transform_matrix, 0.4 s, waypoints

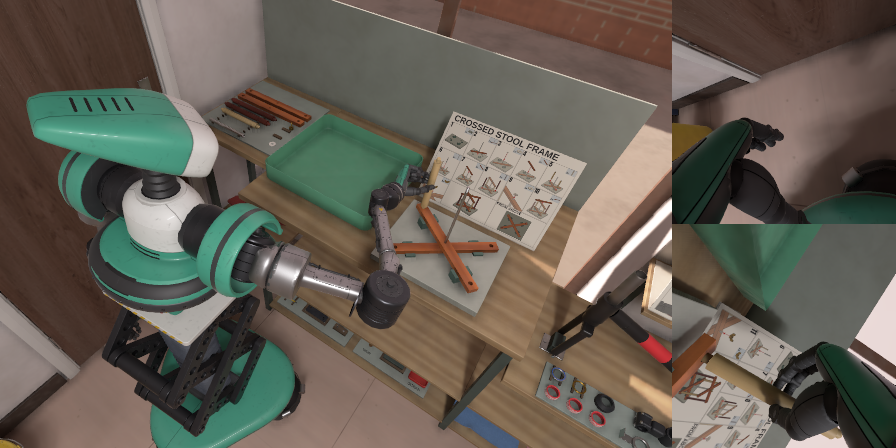R 623 -438 1014, 64 -76 -13, 77 64 -2, 15, tips 15 31 124, 23 61 125, 6 61 125, -10 43 56, -22 41 51. L -5 334 321, 5 -47 -88, 40 -80 45, 96, tips 15 12 123, 21 -106 124, 4 -106 125, -13 -107 122, -28 -104 102. Base. Camera -319 -593 1829, 60 29 -75, 49 -87 6
right matrix: -0.097 0.766 0.636 0.623 0.086 0.643 -0.761 -0.438 -0.992 -0.019 -0.129 1.014; gripper: 0.015; thumb: 0.015 0.031 0.124; index: 0.023 0.061 0.125; middle: 0.006 0.061 0.125; ring: -0.010 0.043 0.056; little: -0.022 0.041 0.051
left matrix: 0.914 0.401 0.052 -0.005 0.377 -0.799 -0.468 0.334 -0.147 0.448 -0.882 0.321; gripper: 0.096; thumb: 0.015 0.012 0.123; index: 0.021 -0.106 0.124; middle: 0.004 -0.106 0.125; ring: -0.013 -0.107 0.122; little: -0.028 -0.104 0.102
base: 0.000 0.000 0.000

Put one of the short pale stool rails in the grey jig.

right matrix: -0.097 0.766 0.636 0.624 0.086 0.643 -0.761 -0.438 -0.992 -0.019 -0.129 1.006; gripper: 0.001; thumb: 0.020 0.065 0.109; index: 0.021 0.044 0.118; middle: 0.005 0.045 0.117
left matrix: 0.915 0.401 0.052 -0.005 0.377 -0.799 -0.468 0.334 -0.146 0.448 -0.882 0.321
base: 0.000 0.000 -0.001
